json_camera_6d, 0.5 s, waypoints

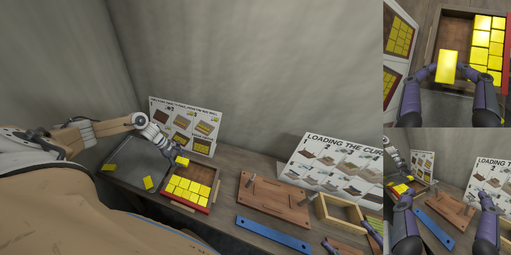R 419 291 374, -30 -57 76, 95 -21 22, 126, tips 0 -74 146, 0 74 147. L -52 173 729, 55 66 52, -17 69 -70, 34, tips 0 25 146, 0 -26 146. Base. Head 33 45. Camera 730, 0 -71 -71
{"right": {"position": [0.419, 0.291, 0.374], "rotation": [-0.034, -0.795, -0.606, 0.953, -0.209, 0.221], "gripper": 0.126, "thumb": [0.000, -0.074, 0.146], "index": [0.000, 0.074, 0.147]}, "left": {"position": [-0.052, 0.173, 0.729], "rotation": [0.820, -0.297, -0.490, -0.167, 0.695, -0.700], "gripper": 0.034, "thumb": [0.000, 0.025, 0.146], "index": [0.000, -0.026, 0.146]}, "base": [0.000, 0.000, 0.000], "head": [0.576, 0.784]}

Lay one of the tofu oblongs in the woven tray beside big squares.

{"right": {"position": [0.419, 0.291, 0.374], "rotation": [-0.034, -0.794, -0.607, 0.953, -0.210, 0.221], "gripper": 0.126, "thumb": [0.000, -0.074, 0.146], "index": [0.000, 0.074, 0.147]}, "left": {"position": [0.057, 0.219, 0.708], "rotation": [0.819, -0.300, -0.488, -0.163, 0.695, -0.700], "gripper": 0.019, "thumb": [0.000, 0.016, 0.143], "index": [0.000, -0.013, 0.143]}, "base": [0.000, 0.000, 0.000], "head": [0.573, 0.783]}
